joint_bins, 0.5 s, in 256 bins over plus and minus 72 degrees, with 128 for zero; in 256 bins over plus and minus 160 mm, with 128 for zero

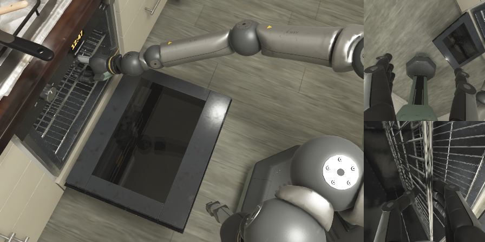R joints 33 51 -42 42 0 -17 -99, 679 -748 540, 70 -52 -49, -35 35 -87, 11, tips 0 -19 145, 23 7 147, 0 10 147, -23 10 147. L joints 143 -13 -135 60 -74 72 -119, 560 -22 999, 0 0 -100, 0 -100 0, 126, tips 0 76 145, 23 -74 147, 0 -74 147, -23 -74 147. Torso joints 482. Camera 692 -46 1578, -23 -34 -91, -91 40 8

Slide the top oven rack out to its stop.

121 132 129 140 130 122 131 0 128 154 114 128 114 120 128 115 121 128 115 121 128 128 128 128 128 128 128 255 128 128 128 128 128 128 128 128 128 128 128 128 128
